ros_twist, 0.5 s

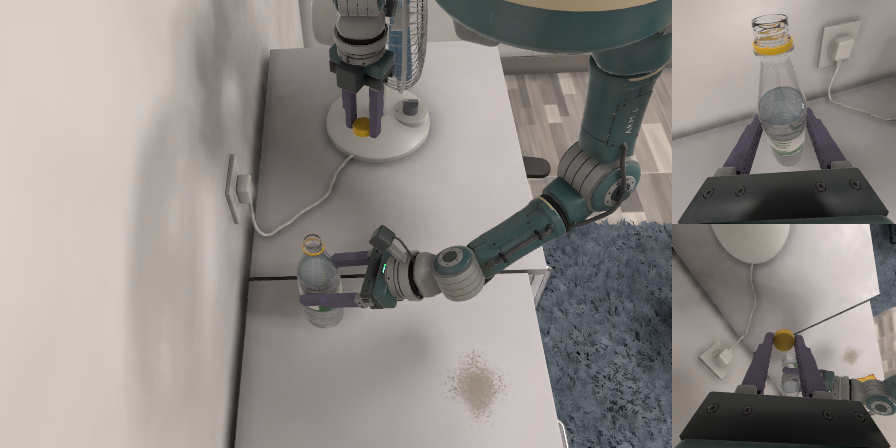R 300 89 1120, 0 1 -100, -84 54 0, 30. L 381 278 982, 87 -23 -44, -26 -97 0, 56. Camera 303 762 1813, 5 -58 -82, -100 0 -6

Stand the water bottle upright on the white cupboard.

right_twist: {linear: {x: 0.000, y: 0.000, z: 0.000}, angular: {x: 0.00, y: 0.00, z: 0.00}}
right_gripper: {position: 0.000}
left_twist: {linear: {x: -0.077, y: -0.197, z: -0.006}, angular: {x: -0.01, y: 0.01, z: -0.64}}
left_gripper: {position: 0.050}
